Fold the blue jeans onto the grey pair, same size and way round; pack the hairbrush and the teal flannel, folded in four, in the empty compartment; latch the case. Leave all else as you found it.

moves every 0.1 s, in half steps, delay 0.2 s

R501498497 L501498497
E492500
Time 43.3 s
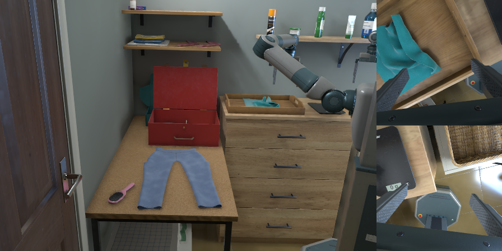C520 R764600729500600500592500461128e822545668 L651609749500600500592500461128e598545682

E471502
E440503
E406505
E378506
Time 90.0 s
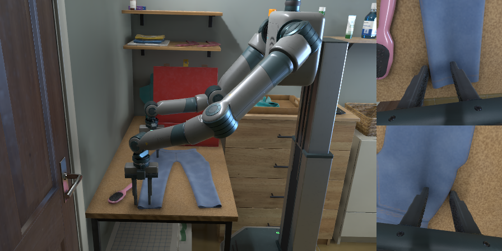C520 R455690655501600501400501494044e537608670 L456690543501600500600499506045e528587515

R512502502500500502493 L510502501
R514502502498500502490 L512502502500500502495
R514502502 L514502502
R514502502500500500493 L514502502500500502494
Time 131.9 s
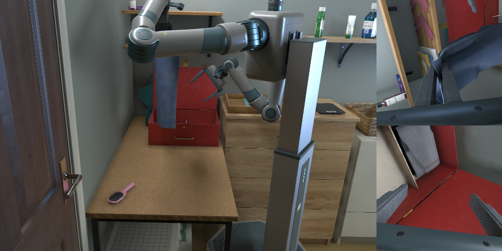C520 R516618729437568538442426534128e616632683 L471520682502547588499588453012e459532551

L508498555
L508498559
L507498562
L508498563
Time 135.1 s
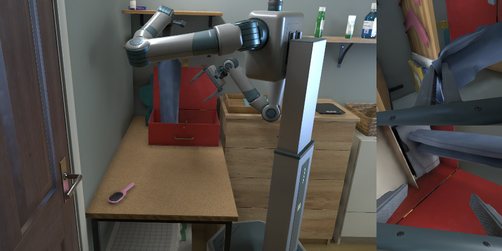C520 R516618729437568538442426534128e616631683 L473542722502550587498587450012e451543589

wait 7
L504498503
L505498504502500499500
L506502508
L505504511
L506508517504500500500
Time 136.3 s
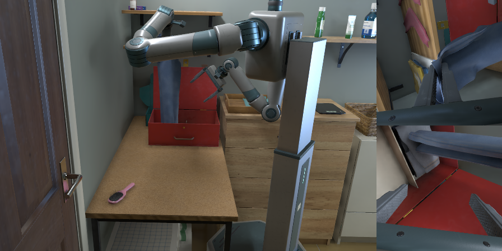C520 R516618729437568538442426534128e616631683 L473542722502550587499587450012e451543590

L506512521
L507516523507500501500
L508518525
L506518526507498501500
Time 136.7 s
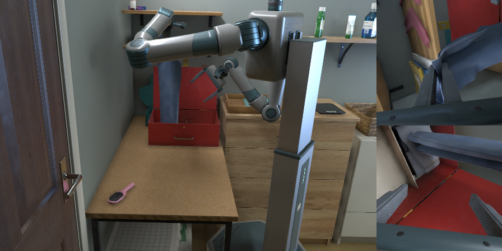C520 R516618729437568538442426534128e616631683 L473544725502548588499588452012e452546592

L507520528506498499500
L506522526506500499500
L506524526507500501500
L506526526507500501500
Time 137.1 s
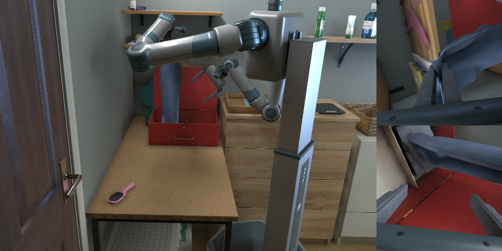C520 R516618729437568538442426534128e616631683 L474548729502545589499589455012e453550594

L506528526507500501500
L506528526507500501500
L504530525507500501500
L505528527507500501500
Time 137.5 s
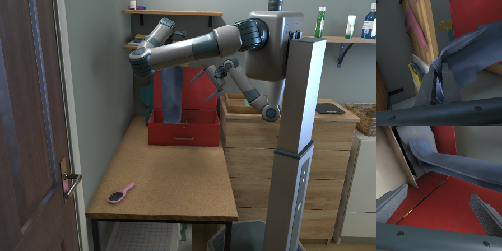C520 R516618729437568538442426534128e616631683 L474553734502542591499591458012e454556597

L506528526507500501500
L506528526506500499500
L504528525504498500500
L505526527504498500500
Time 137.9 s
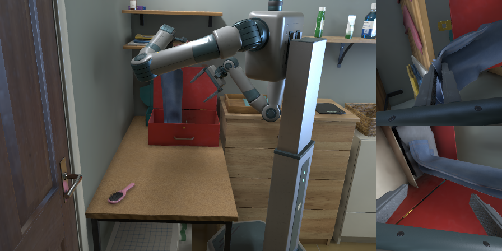C520 R516618729437568538442426534128e616631683 L474558738502538592499592462012e456562599

L505526527
L505528527503500501500
L505526527503500501500
L506528529
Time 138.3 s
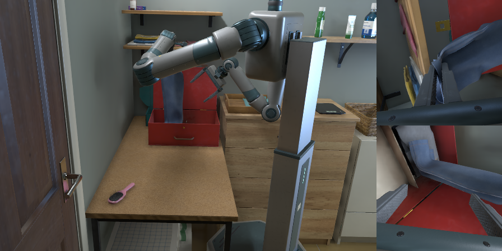C520 R516618729437568538442426534128e616631683 L475563743502537593499593463012e458566602

L505528527503500501500
L504526525504500500500
L504522525
L504518521
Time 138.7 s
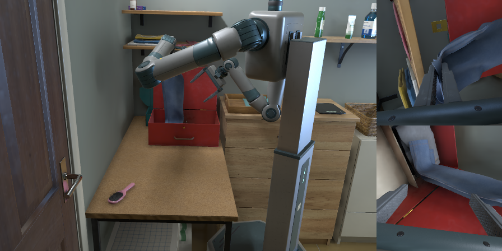C520 R516618729437568538442426534128e616631683 L475569748502535593499593465012e460569605

L504514516
L504508512
L504504507
hold
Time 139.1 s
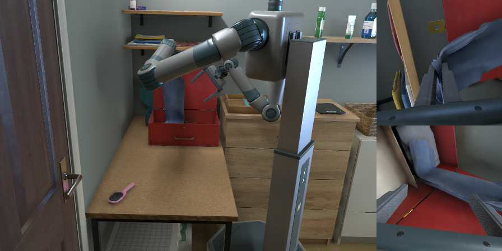C520 R516618729437568538442426534128e616631683 L475572751502534594499594466012e461572608

hold
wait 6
L504494498
L503492496
L503490492
